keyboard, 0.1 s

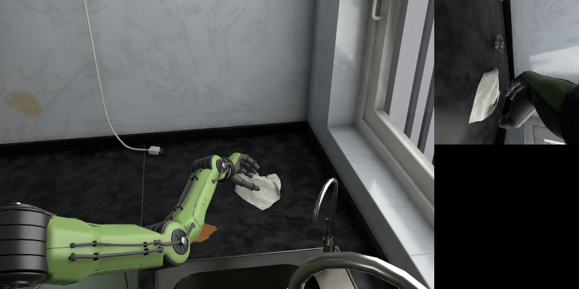R 80 802 1161, 76 63 17, -16 -7 98, 49, tips 15 15 124, 21 79 125, 4 79 125, -12 80 122. Camera 883, -1 51 86, 100 3 0

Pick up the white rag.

-
